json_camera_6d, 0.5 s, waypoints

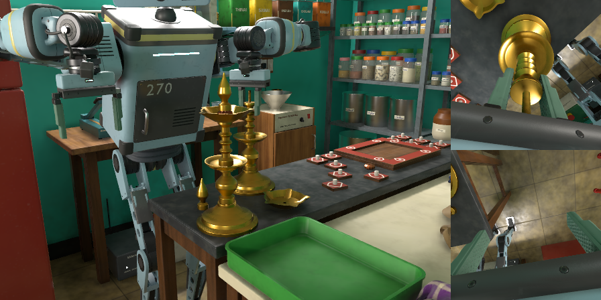R -294 -47 891, 3 96 26, -82 17 -55, 110. L 73 -117 1209, 2 96 27, -90 -9 42, 35. Base. Camera 449, -2 -96 -26
{"right": {"position": [-0.294, -0.047, 0.891], "rotation": [0.572, 0.202, -0.795, -0.820, 0.170, -0.547], "gripper": 0.110}, "left": {"position": [0.073, -0.117, 1.209], "rotation": [-0.428, 0.252, -0.868, -0.903, -0.094, 0.418], "gripper": 0.035}, "base": [0.000, 0.000, 0.000]}

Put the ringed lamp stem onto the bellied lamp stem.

{"right": {"position": [-0.294, -0.047, 0.891], "rotation": [0.572, 0.201, -0.795, -0.820, 0.171, -0.547], "gripper": 0.110}, "left": {"position": [0.072, -0.116, 1.208], "rotation": [-0.254, 0.266, -0.930, -0.967, -0.047, 0.251], "gripper": 0.050}, "base": [0.000, 0.000, 0.000]}
